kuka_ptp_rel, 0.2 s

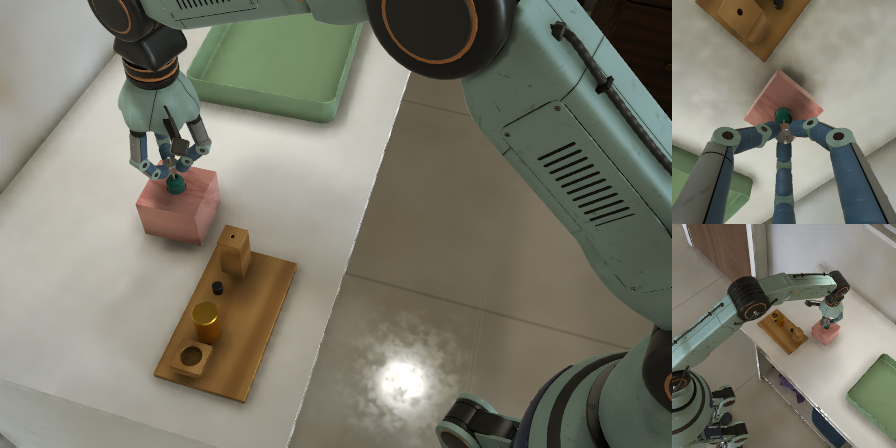R joints -5 39 69 0 61 -26, 599 56 122, 3 2 -100, 86 52 3, 14, tips 0 -13 145, 13 8 146, -14 8 146. Torso joints 217. Base. Camera 120 394 733, 32 -51 -80, -81 -59 5

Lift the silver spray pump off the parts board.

PTP_REL {A1 0.06, A2 0.79, A3 0.59, A4 0.03, A5 -1.38, A6 -0.07}
GRIP(19.6)
